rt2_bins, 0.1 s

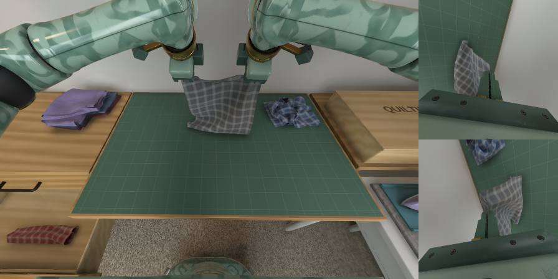R 593 -110 1050, 58 -3 -82, -82 5 -58, 2. L 602 55 1048, 57 -4 -82, 82 -5 57, 2. Base. Head 0 52. Camera 177 0 1283, 62 0 -78, 0 -100 0

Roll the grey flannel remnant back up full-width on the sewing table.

0 128 128 130 126 119 128 252 128 128 133 128 121 128 254 128 128 128 128 128
